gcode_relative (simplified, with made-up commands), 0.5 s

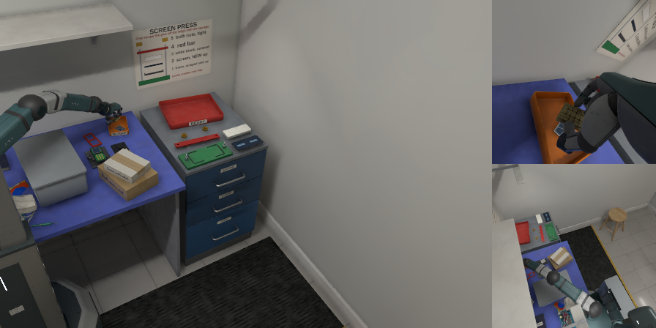R 521 -654 54, 16 -10 -98, 46 -87 16, 19, tips 17 23 107, 17 70 108, 6 45 63. Base. Camera -1228 -138 1343, 59 -47 -66, -55 -83 9

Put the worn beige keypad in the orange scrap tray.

G91 G1 X22.9 Y-17.8 Z-39.6 A-1.4 B1.3 C2.4 S4.2
